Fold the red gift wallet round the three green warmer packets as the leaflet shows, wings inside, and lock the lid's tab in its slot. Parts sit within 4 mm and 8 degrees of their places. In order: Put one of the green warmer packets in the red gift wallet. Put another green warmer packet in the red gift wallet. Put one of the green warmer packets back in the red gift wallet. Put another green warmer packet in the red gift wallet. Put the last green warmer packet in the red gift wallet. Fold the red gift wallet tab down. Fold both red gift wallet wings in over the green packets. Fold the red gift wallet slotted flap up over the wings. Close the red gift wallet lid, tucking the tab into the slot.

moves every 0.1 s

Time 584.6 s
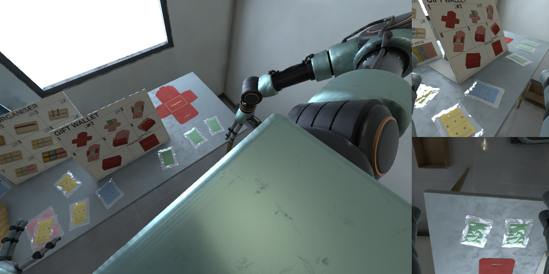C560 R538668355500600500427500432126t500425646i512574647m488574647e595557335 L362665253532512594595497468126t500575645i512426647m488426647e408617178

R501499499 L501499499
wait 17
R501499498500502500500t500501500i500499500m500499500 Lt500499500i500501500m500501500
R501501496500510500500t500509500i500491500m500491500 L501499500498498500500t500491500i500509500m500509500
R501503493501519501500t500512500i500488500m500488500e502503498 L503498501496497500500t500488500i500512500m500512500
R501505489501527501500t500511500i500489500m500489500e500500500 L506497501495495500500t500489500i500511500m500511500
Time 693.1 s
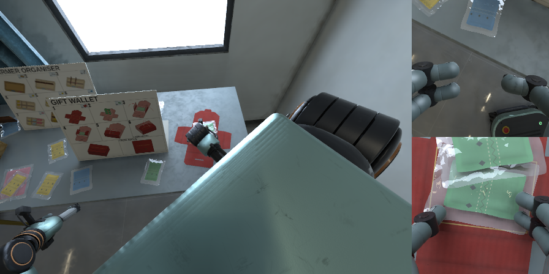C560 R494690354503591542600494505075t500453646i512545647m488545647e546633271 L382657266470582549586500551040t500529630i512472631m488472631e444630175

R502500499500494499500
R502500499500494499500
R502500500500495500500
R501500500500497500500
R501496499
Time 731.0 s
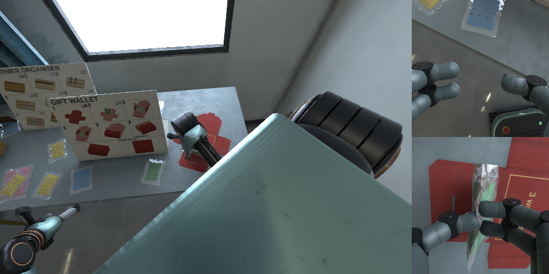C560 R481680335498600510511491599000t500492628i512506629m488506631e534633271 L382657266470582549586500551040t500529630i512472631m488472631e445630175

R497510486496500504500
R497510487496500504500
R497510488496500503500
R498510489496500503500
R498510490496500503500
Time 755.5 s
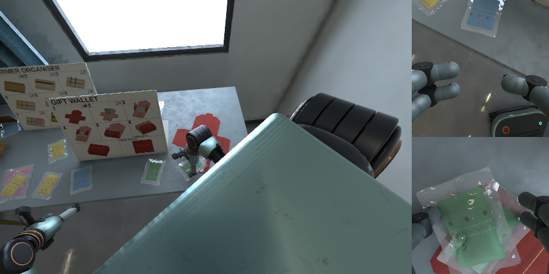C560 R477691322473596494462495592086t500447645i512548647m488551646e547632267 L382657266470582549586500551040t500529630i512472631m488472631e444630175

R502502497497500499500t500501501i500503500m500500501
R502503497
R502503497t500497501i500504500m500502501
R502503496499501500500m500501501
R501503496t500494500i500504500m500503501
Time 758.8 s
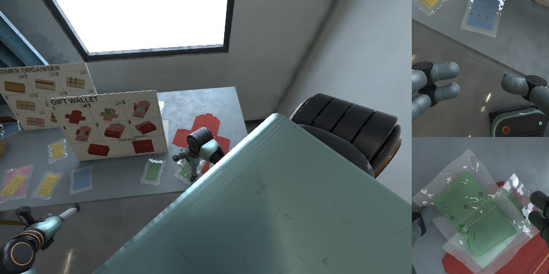C560 R478691319473596493464497593104t500439645i512561647m488560646e548632265 L382657266470582549586500551040t500529630i512472631m488472631e444630175

hold
Rm500492502
Rt500500501m500495502
hold
Rm500498502
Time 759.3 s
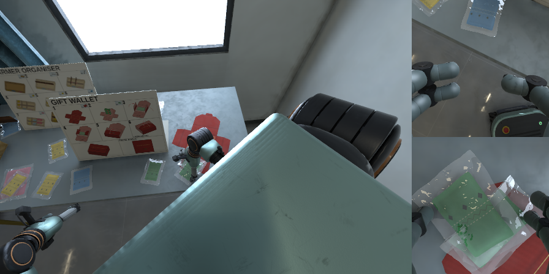C560 R478691319473596493464496593102t500439646i512561647m488556647e548632265 L382657266470582549586500551040t500529630i512472631m488472631e444630176

Rt500500499m500499501
Rm500500501
Rm500501501
Rm500502501
Rt500499500m500502500
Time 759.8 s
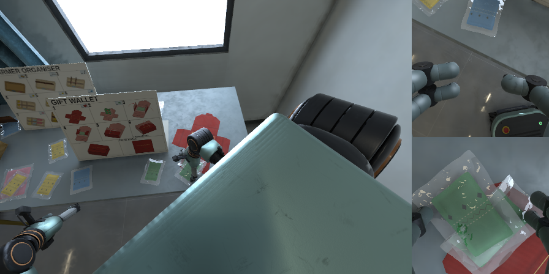C560 R478691319473596493464496593103t500439645i512561647m488557647e548632264 L382657267470582549586500551040t500529630i512472631m488472631e444630176

Rm500502500
Rm500502500
Rm500502500
hold
hold
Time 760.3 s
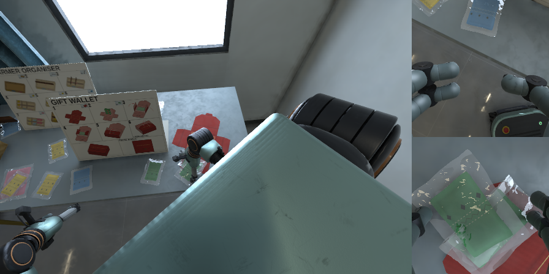C560 R478691319473596493464496593106t500438645i512561647m488560647e548632264 L382657267470582549586500551040t500529630i512472631m488472631e444630176

hold
Rt500501501m500502500
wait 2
Rm500502500
hold
Rt500502500
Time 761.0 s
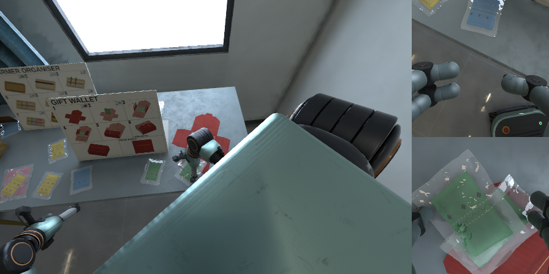C560 R478691319473596493464497593106t500437646i512561647m488561646e548632264 L382657266470582549586500551040t500529630i512472631m488472631e444630176

hold
hold
hold
Rm500498501
hold
Rm500496501
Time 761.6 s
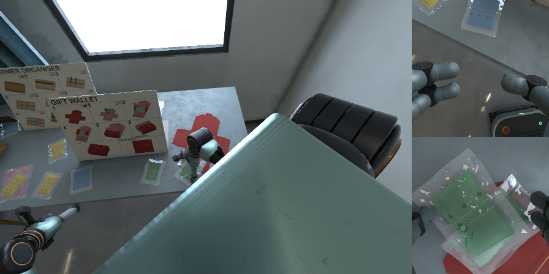C560 R478691319473596493464497593107t500438645i512561647m488564646e548632265 L382657266470582549586500551040t500529630i512472631m488472631e444630175

hold
Rm500495502
Rm500495502
Rm500495502
R501502499m500494502
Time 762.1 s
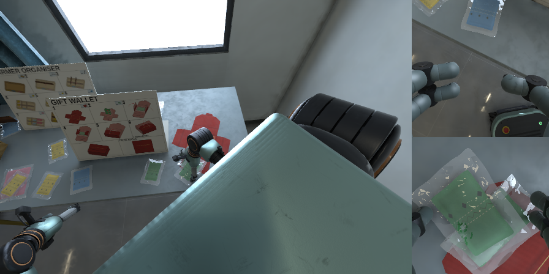C560 R478691319473596493464497593106t500439645i512561647m488562647e548632265 L382657266470582549586500551040t500529630i512472631m488472631e444630175

R501499499m500494501
R501495499
R501493498t500500501
R500490499t500499500m500499500
R500489499m500502500
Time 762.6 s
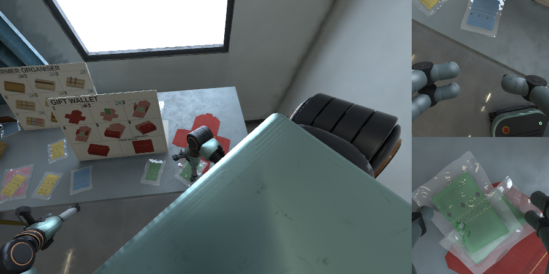C560 R479688318473596492464498593103t500439646i512561647m488557647e548632264 L382657266470582549586500551040t500529630i512472631m488472631e444630175

R500490499
R501494500m500503500
R501497500m500502499
hold
hold
hold
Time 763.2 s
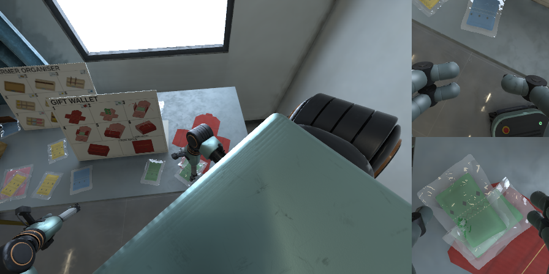C560 R479686318473596491464498593105t500438646i512561647m488561647e548632265 L382657266470582549586500551040t500529630i512472631m488472631e444630175

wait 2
R501500500 B500500501
R503499501500501500500 B499501503
R505499503 B499501506
R508499504500502500500 B498502509
R510500505500503500500 B498503511
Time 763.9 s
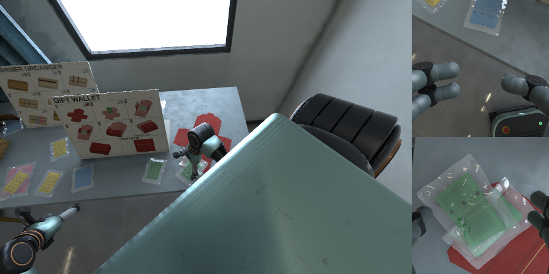C560 R480686320473596492465498594105t500438646i512561647m488561646e550632266 L382657266470582549586500551040t500529630i512472631m488472631e444630175

R511500506500503500500 B497503514
R512499506501503500500 B497503516
R514499508500503500500 B497504518
R516499509500504500500 B497505520
R517499509500505500500 B496505522
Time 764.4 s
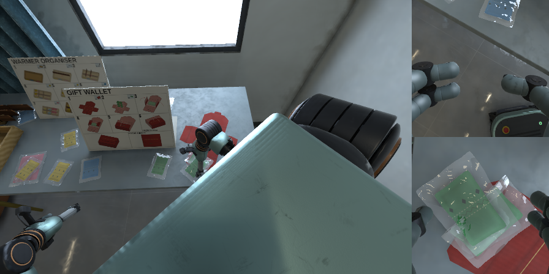C560 R486686324473596494471498596105t500438646i512561647m488561646e558631271 L382657266470582549586500551040t500529630i512472631m488472631e444630175

R517499508500505500500 B495505523
R519499509500504500500 B495505523
R519499509500504500500 B496505524
R519500509500505500500 B496506524
R519500508500505500500 B495506524
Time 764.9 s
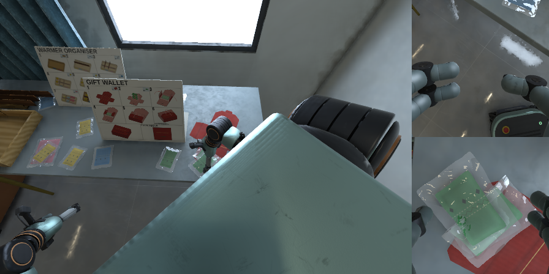C560 R496686329473596496479499598105t500438646i512561647m488561646e571627279 L382657266470582549586500551040t500529630i512472631m488472631e444630175

R519499508501505500500 B495505523
R519499507501505500500 B496505523
R517499506500504501500 B496505521
R517500506500504501500 B496505521
R515500505500504500500 B496504518
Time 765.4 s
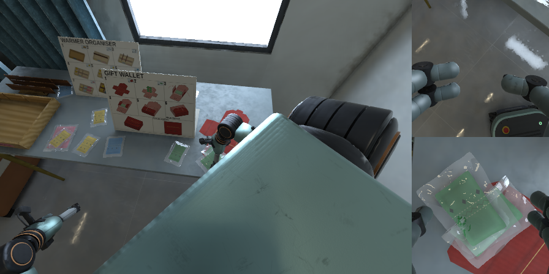C560 R505686333472596499488498599105t500438646i512561647m488561646e584619285 L382657266470582549586500551040t500529630i512472631m488472631e444630175

R513499503500503500500 B497503516
R511499503500502500500 B498503514
R510499503500502500500 B498502512
R507500502500502500500 B498502508
R505500501 B499501505
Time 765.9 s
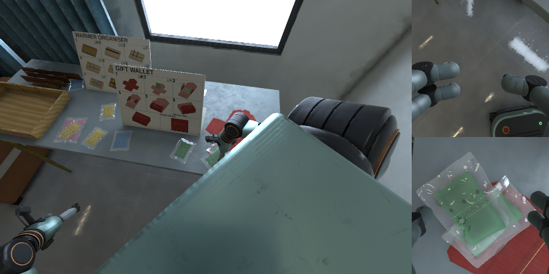C560 R510686335472596500492498600105t500438646i512561647m488561646e590614289 L382657266470582549586500551040t500529630i512472631m488472631e444630175

B500501503
hold
hold
hold
hold
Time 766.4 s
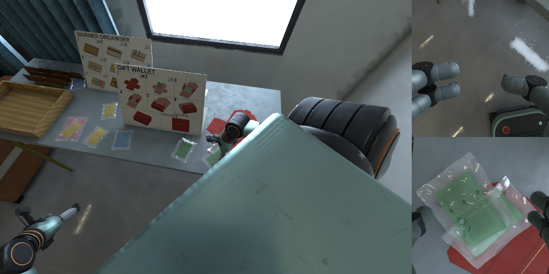C560 R511686335472596500492498600105t500438646i512561647m488561646e590614290 L382657266470582549586500551040t500529630i512472631m488472631e444630175

R502499499500504500500t500505500i500497500m500495500
R503498498500509500500t500512500i500489500m500488500
R504497497500514500500i500489500m500488500
R505497497501517500500t500509500i500489500m500488500
R506497497501518500500i500496500m500495500
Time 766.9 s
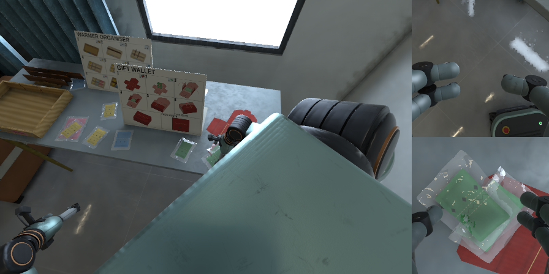C560 R513685334473596506514498599081t500450646i512549647m488548646e593612288 L382657266470582549586500551040t500529630i512472631m488472631e444630175

R506497497501519500500t500503500i500496500m500496500
R505497497500519499500t500497500i500499500m500499500
R506498496500520499500t500498500i500496500m500495500
R506497496501520500500t500501500i500497500m500499500
R506497496501520500500i500499500m500498500
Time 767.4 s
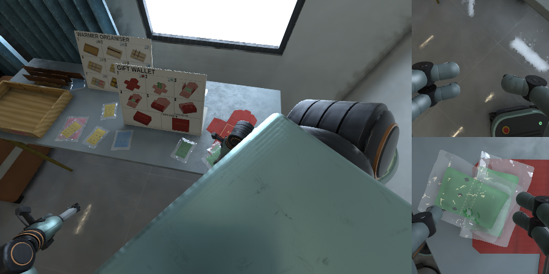C560 R516684333477596516547497588077t500450646i512546647m488544646e595611283 L382657266470582549586500551040t500529630i512472631m488472631e444630175

R505497497500519500500t500505500i500498500m500498500
R505497497500519499500t500501500i500499500m500499500
R506497497501520499500t500503500i500497500m500498500
R506497497501520500500i500499500m500502500
R506498497500519500500i500498500m500499500
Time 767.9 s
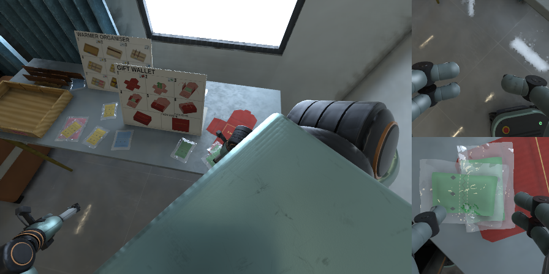C560 R519683332485596523575496566072t500454646i512544647m488543646e594612277 L382657266470582549586500551040t500529630i512472631m488472631e444630175

R505498497500517499500i500501500m500502500
R504498498501514499500
R502498499501510500500
R502499499500505500500
R501499499
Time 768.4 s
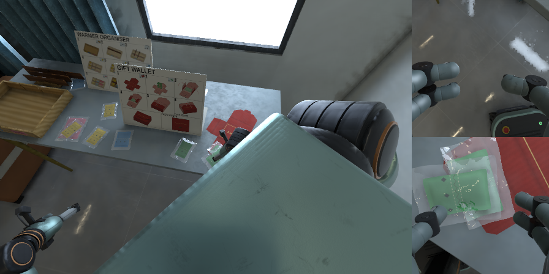C560 R520682332490596526586496550073t500455646i512544647m488544646e591614273 L382657266470582549586500551040t500529630i512472631m488472631e444630175

hold
hold
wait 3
R499500499
hold
hold
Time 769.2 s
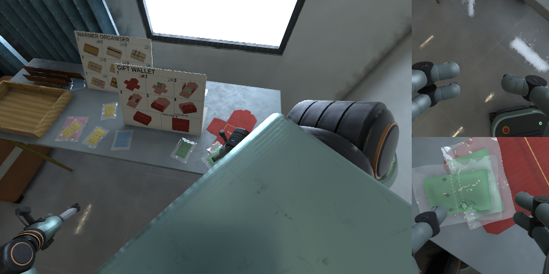C560 R520683331490596525586495551073t500455646i512544647m488544646e591615272 L382657266470582549586500551040t500529630i512472631m488472631e444630175

R501499500
R500500500
R498506499500502500500
R496513499500504500500
R496514499500504500500
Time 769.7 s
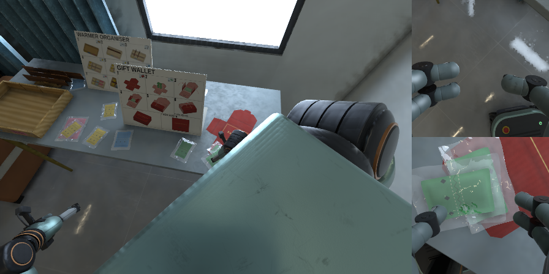C560 R519686331491596526588496548073t500455646i512544647m488544646e588617270 L382657266470582549586500551040t500529630i512472631m488472631e444630175

R497512499
R499510499500501500500
R500508500
R501506500
R501505500
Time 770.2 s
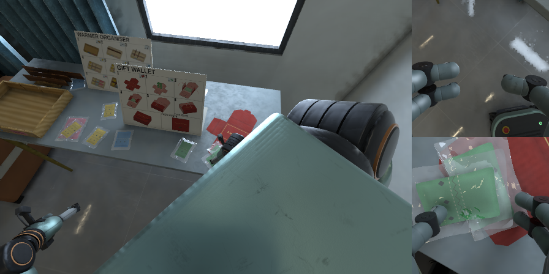C560 R518691331491596526588496546073t500455646i512544647m488544646e584619267 L382657266470582549586500551040t500529630i512472631m488472631e444630175

R500504499
Rt500497500i500502500m500502501
Rm500502501
R499503499500501501500t500495500i500504500m500504501
R497503499t500494500m500504501
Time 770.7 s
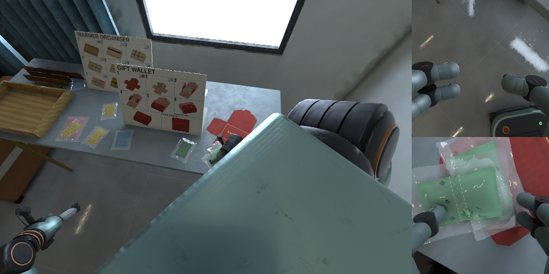C560 R518691331492596527589495546079t500452646i512547647m488549646e583620266 L382657266470582549586500551040t500529630i512472631m488472631e444630175

R497503499t500493500i500504500m500505501
R497503499t500493500i500504500m500504501
R497503499499501501500t500492499i500504500m500505501
R497503498t500491499i500504500m500505500
R498503498t500490499i500504500m500505500
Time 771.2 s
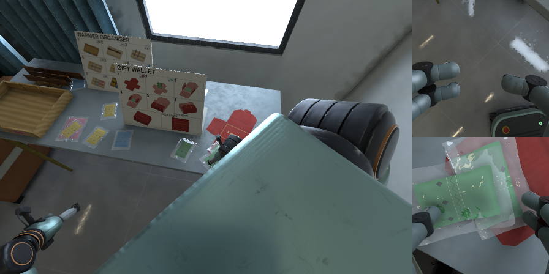C560 R516691331492596527589495545091t500446645i512552647m488555647e580621264 L382657266470582549586500551040t500529630i512472631m488472631e444630175

R498503498t500489499i500504500m500505500
R498503499
R498503499t500495499m500501500
Rm500499500
R500502499500501500500t500498499m500498500
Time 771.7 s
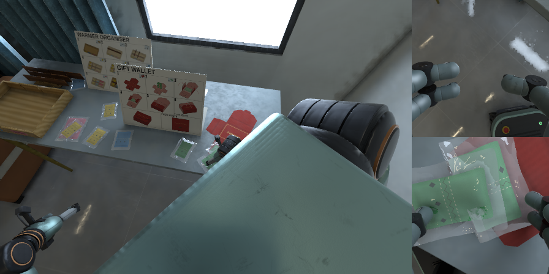C560 R515691330492596526589495545102t500438644i512555647m488560646e579621263 L382657266470582549586500551040t500529630i512472631m488472631e444630175

Rt500499500m500496501
Rt500501501m500496501
Rt500502501
R501502500t500504501m500496501
Rt500505501m500495501
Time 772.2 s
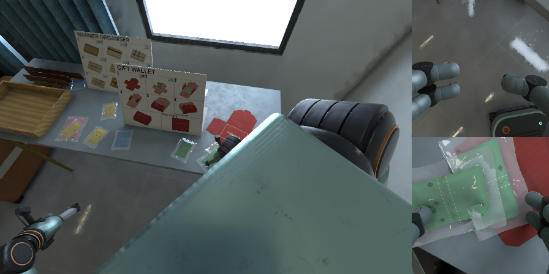C560 R515691330491596526590496544102t500438645i512555647m488558646e579621263 L382657266470582549586500551040t500529630i512472631m488472631e444630175

Rt500506501
Rt500506501m500495500
Rt500507501m500495500
Rt500507501m500495500
Rm500495501
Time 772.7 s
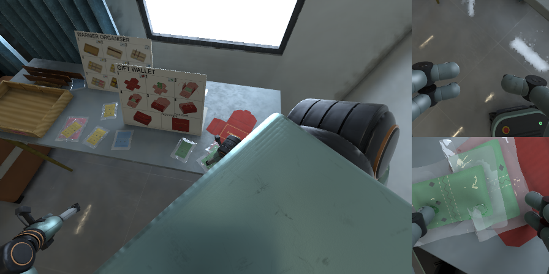C560 R515691330491596526590496544098t500441645i512555647m488558646e579621263 L382657266470582549586500551040t500529630i512472631m488472631e444630175

Rt500507501m500495501
Rt500505501m500496501
hold
Rt500501501i500503500m500501501
R501503500t500500501m500502501
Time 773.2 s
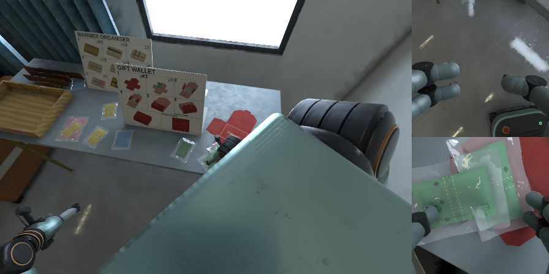C560 R515691330491596526590496544095t500444646i512556647m488556647e579621263 L382657266470582549586500551040t500529630i512472631m488472631e444630176

R499504500500501500500
R498504500500502500500t500496500i500504499m500504500
R498505500499502500500t500496500i500502500m500502501
R499504500499502500500t500492499i500504499m500505500
R498504499500502500500t500493499i500501500m500502500
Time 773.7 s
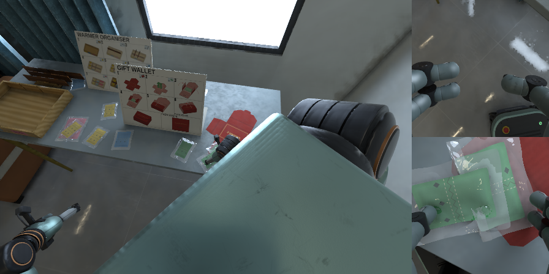C560 R514691330492596527591496541103t500441646i512561647m488561646e577622263 L382657266470582549586500551040t500529630i512472631m488472631e444630176

R498505499500502500500t500488498i500504500m500506500
R498504500t500492499i500501500m500502500
R498504500500501499500t500488498i500505500m500506500
R498504500500502500500t500495499i500502500m500502500
R498504500t500494499i500505500m500507500
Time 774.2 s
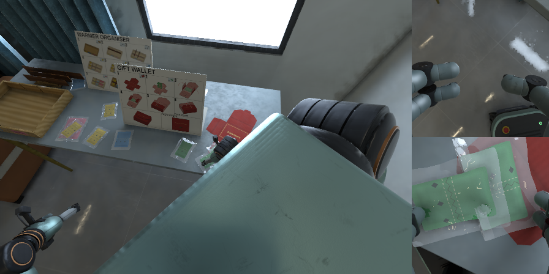C560 R512691330492596527592497538119t500430644i512565647m488567646e574623261 L382657267470582549586500551040t500529630i512472631m488472631e444630176

R498503500500501500500t500498500i500502500m500504500
R498503500500501500500t500496500i500505500m500507500
R498504501500502500500t500498501
R499504501t500499501m500505500
Rt500501501
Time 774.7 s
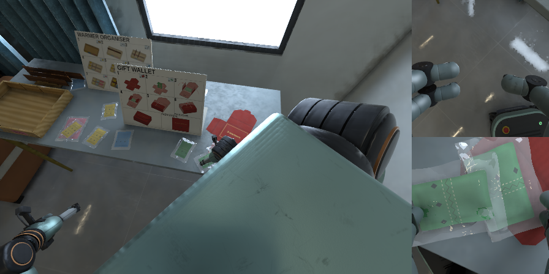C560 R511691330493596527593496536126t500428645i512571646m488575646e572624260 L382657267470582549586500551040t500529630i512472631m488472631e444630176

Rm500501500
Rm500497500
Rt500502501m500495501
Rm500493501
Rm500493501
